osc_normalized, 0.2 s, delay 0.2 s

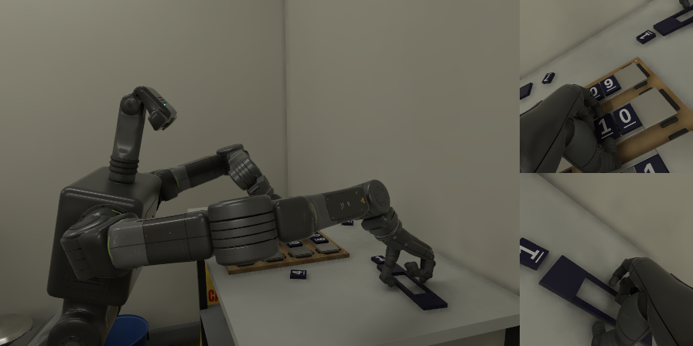R 703 -195 4, 0 0 -100, 100 8 0, 37, tips 15 11 113, 15 83 114, 7 43 74, -10 40 66, -22 39 59. L 494 58 16, 4 -20 -98, -99 -17 0, 19, tips 17 -23 107, 17 -69 108, 6 -45 62, -10 -42 57, -22 -42 51. Base. Camera 330 -958 404, 8 98 -19, 100 -9 -3

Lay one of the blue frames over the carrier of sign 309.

[0.000, -0.001, -0.007, 0.000, 0.000, 0.000, 0.43, 0.002, 0.012, -0.004, 0.002, -0.015, -0.006, 0.000, 0.000, 0.000, 0.000, 0.000, 0.000, 0.000, 0.000, 0.000, 0.002, -0.002, 0.004, 0.000, 0.000, 0.000, 0.56, -0.001, 0.031, 0.007, -0.006, -0.025, 0.007, 0.000, 0.000, 0.000, 0.001, -0.002, 0.009, 0.000, 0.000, 0.000, 0.000, 0.000, 0.000]
